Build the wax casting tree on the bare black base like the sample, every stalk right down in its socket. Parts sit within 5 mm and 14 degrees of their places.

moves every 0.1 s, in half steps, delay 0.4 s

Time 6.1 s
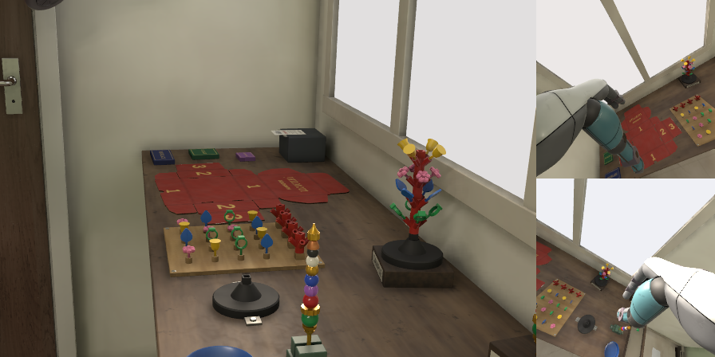C516 R498488485488599502598512517012t521536653i523581655m509554593e433483388 L447482605499600500403499476119t522514652i530370654m506370654e362497668

R516620587489522517500e542500583
R514622585487524513500e540496587
R510628579483524511500e537498591
R509628571481526507500e535498593
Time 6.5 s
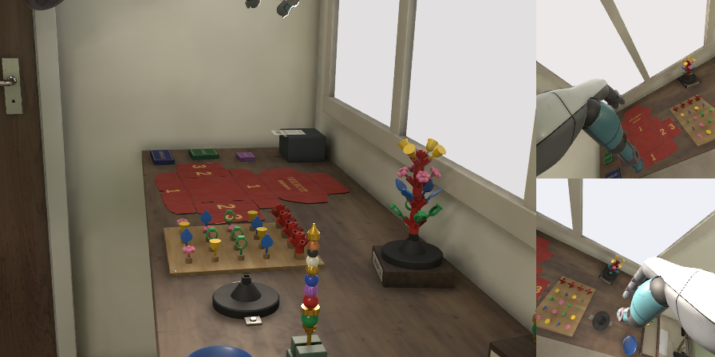C516 R502509503474596500596526505012t521536653i523581655m509554593e442483402 L447482605499600500403499476119t522514652i530370654m506370654e362497668

R507622563480526502500e529494594
R506620551478526498500e525494594
R509610541477526492500e519492594
R510604529477526488500e515494591
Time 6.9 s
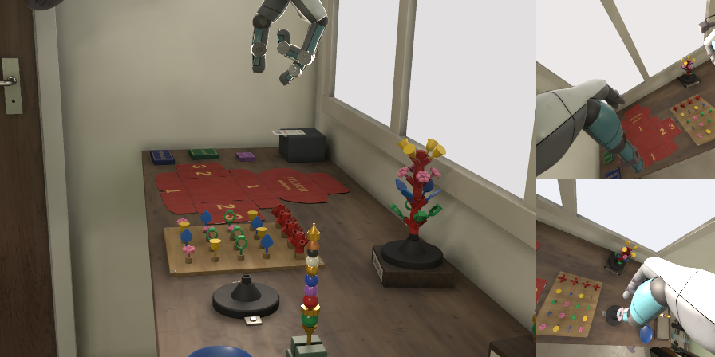C516 R504535520464593494592535484012t521536653i523581655m509554593e450483422 L447482605499600500403499476119t522514652i530370654m506370654e362497668

R512592521477524486500e511492589
R517578513477520482500e508492585
R519568507479518480500e504494579
R522552504482516479500e501492570
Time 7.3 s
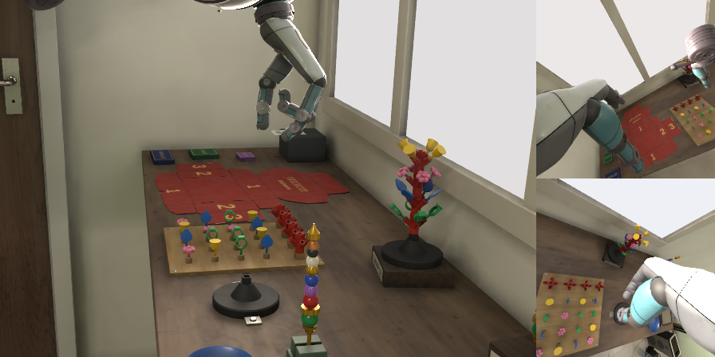C516 R506559528465592486588528462012t521536653i523581655m509554593e454482442 L447482605499600500403499476119t522514652i530370654m506370654e362497668

R520542499483514481500e499492564
R520534497485512481500e498494558
R522522498489510481500e498496548
R520514497491508483500e497494540
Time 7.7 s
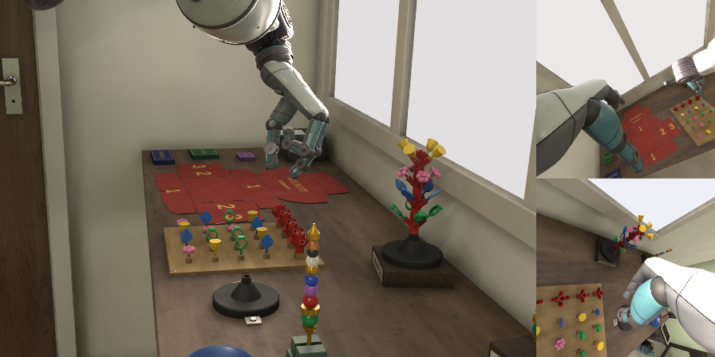C516 R511574530474594477584510446012t521536653i523581655m509554593e455480459 L447482605499600500403499476119t522514652i530370654m506370654e362496668

R514512497493506487500e498496532
R510506499495504492500e498496524
hold
R502500500498500498500
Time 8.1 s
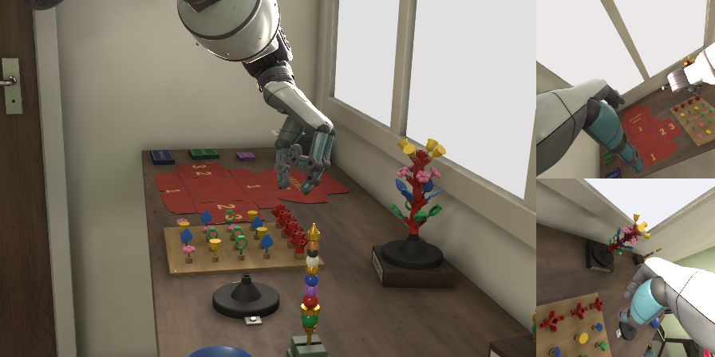C516 R515580529483594470579495440012t521536653i523581655m509554593e455479469 L447482605499600500403499476119t522514652i530370654m506370654e362497668

hold
hold
R498502500
R498510500
